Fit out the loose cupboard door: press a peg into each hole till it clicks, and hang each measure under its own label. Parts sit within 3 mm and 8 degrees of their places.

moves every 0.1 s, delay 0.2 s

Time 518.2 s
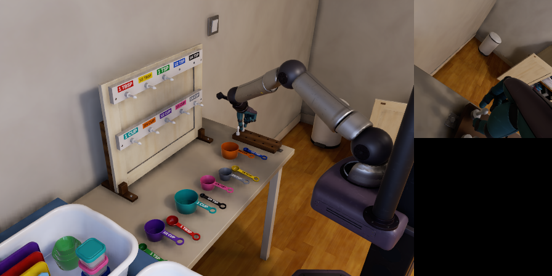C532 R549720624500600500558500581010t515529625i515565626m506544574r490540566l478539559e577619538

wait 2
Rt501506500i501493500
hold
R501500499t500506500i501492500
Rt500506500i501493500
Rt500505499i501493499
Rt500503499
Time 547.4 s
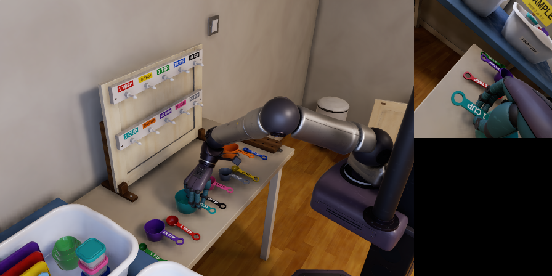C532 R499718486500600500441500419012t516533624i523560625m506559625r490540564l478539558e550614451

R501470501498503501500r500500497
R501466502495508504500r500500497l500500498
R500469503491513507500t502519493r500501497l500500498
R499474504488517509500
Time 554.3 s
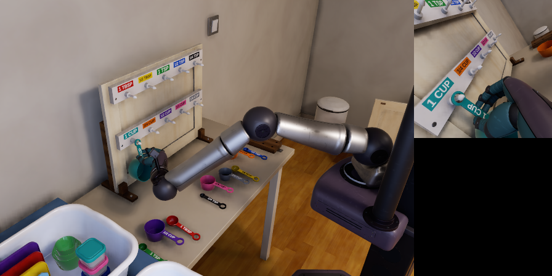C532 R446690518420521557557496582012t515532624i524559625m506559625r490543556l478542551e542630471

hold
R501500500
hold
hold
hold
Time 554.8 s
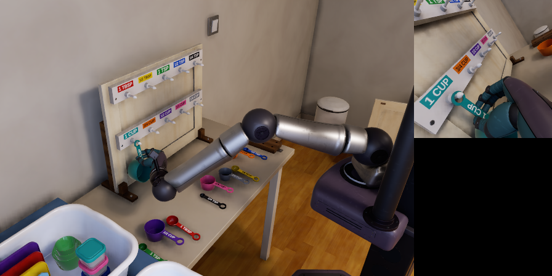C532 R446691518420521557557496582012t515532624i524559625m506559625r490543556l478542551e541632471

Rt500510497i499496498m500495498e499503496
Rt499500500i500499500m500499500
Rt500498500i500502500m500502500
Rt500496500i500504500m500504500
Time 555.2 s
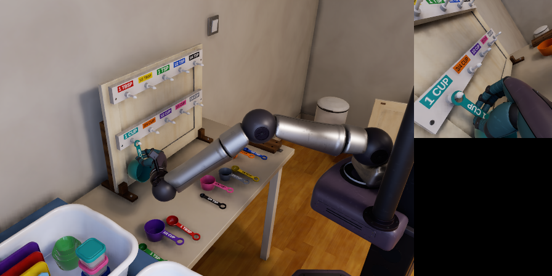C532 R446691518420521557557496582012t515532624i524560625m506559626r490543556l478542551e541632471

Rt500494500i500507500m500508500r500499502l500499501
Rt500495500m500507500r501497503l500500503
Rt500498500i500503500r500498506l500499503
Rm500501499r500499504l501498506
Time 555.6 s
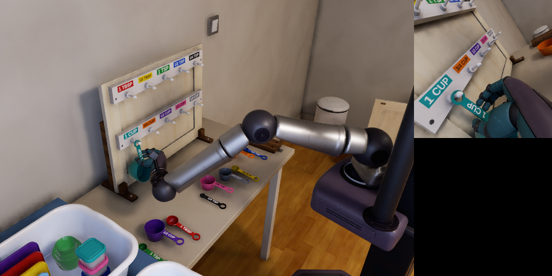C532 R446692518420521557557496582024t515527624i524566625m506565626r490542557l478541552e541632470

Rt500501500r500500503
R502498500r500500502l500500503
R503498499r500500502l500500502
R505498498r500500502
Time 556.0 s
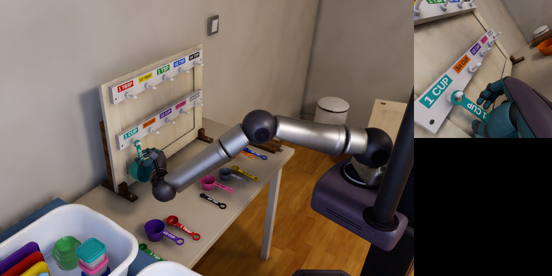C532 R446691518420521557557496582026t515526624i524567625m506567625r490540562l478539558e541632470

R511496493r500500502
R520494487501499499500r500500502l501500501
R527492484503496497500r500500502
R530492486507491493500
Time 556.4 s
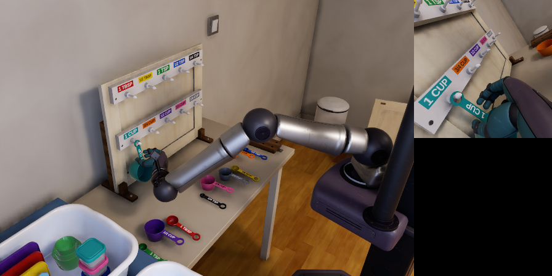C532 R447691517420521557557496582026t515526624i524567625m506567625r490540564l478539559e541631470

R530492491510486490500
R528493497511483487500
R526494501512482487500
R525495504512481486500
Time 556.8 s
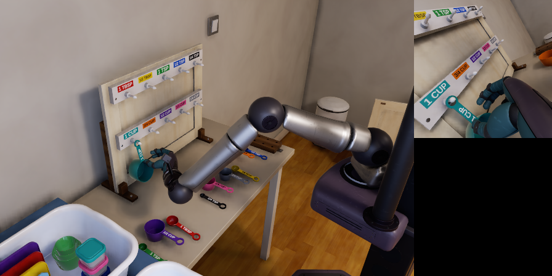C532 R456689513417523550548486587026t515526624i524567625m506567625r490540566l479539560e544621467

R525496506511481487500
R526496508511481487500
R527496510511481487500
R527496512511480487500
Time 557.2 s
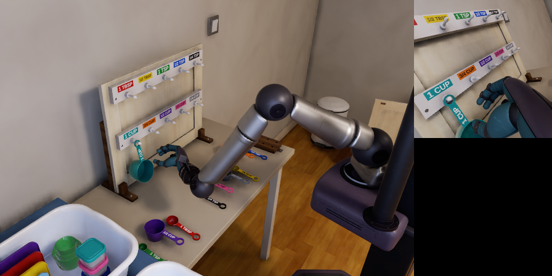C532 R463688513412530536526469591026t515526624i524567625m506567625r490540566l479539560e549611467

R528496514511480487500
R529496516511480487500
R530497517511480487500
R531497519510480488500e511484514
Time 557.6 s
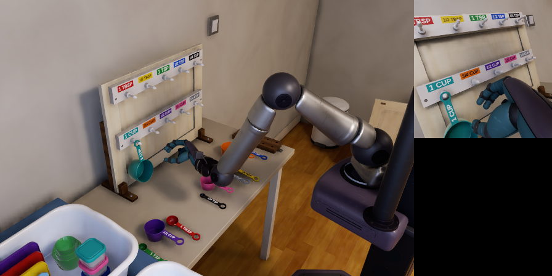C532 R471687516411540521501456590026t515526624i524567625m506567625r490540566l479539560e553603468

R531498520510479488500
R531498521510479488500
R532498522510479488500
R532499522510479488500
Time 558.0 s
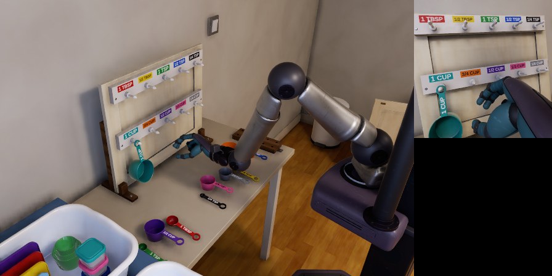C532 R480687522414550506476448582026t515526624i524567625m506567625r490540566l479539560e557598472

R533499523510479488500
R533500524510478488500
R534500525510478489500e508495528
R534501526509478489500e507498527
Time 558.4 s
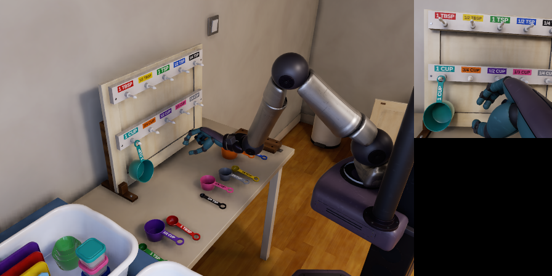C532 R490687528421561494452444567026t515526624i524567625m506567625r490540566l479539560e560594480

R534501526509478489500e505500526
R534501527510478489500e505502526
R534502527510478489500e503504526
R534503527510478489500e502507526
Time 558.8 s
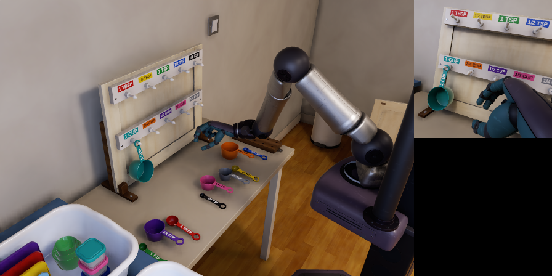C532 R500687536431571483432445548026t515526624i524567625m506567625r490540566l479539560e562593489

R533503527510478489500e501509525
R533504527510477489500e500512525
R533504527510477490500e499514524
R532505526510478490500
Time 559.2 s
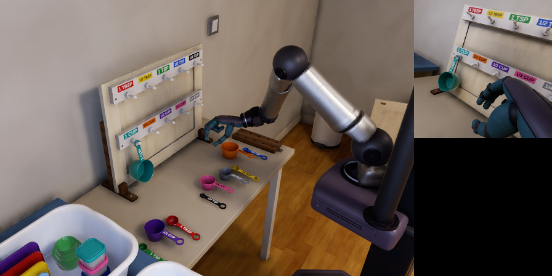C532 R510689544445580477417450523026t515526624i524567625m506567625r490540566l479539560e563594497

R531506525510478491500
R530506525510478491500
R529507524510478491500
R528507523510478491500
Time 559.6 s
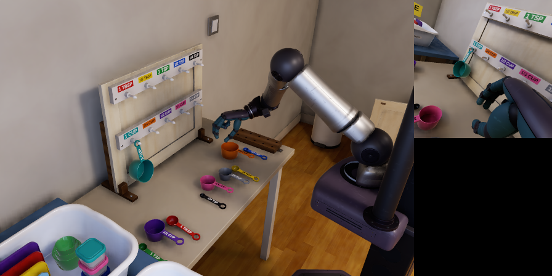C532 R521691552460588475409458497026t515526624i524567625m506567625r490540566l479539560e563598504

R526508522511478491500
R525509521511478491500
R523510519511477492500
R522511517511477492500
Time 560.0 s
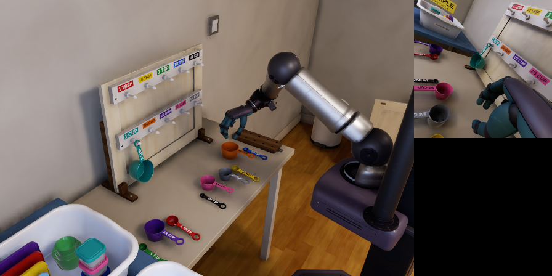C532 R529694560475594477410469471026t515526624i524567625m506567625r490540566l479539560e563604510

R519512515511477493500
R518512514512478493500
R516514512512478493500
R515517511512478493500
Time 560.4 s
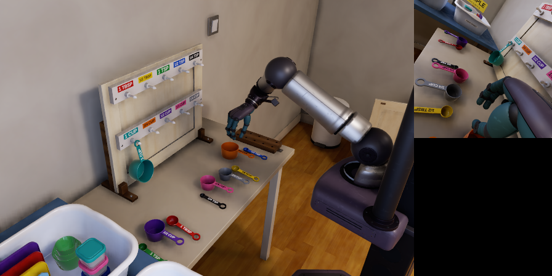C532 R536697566488598485418481446026t515526624i524567625m506567625r490540566l479539560e562609515

R512521508511480494500
R508525506509484495500
R505523503507488496500
R503516501
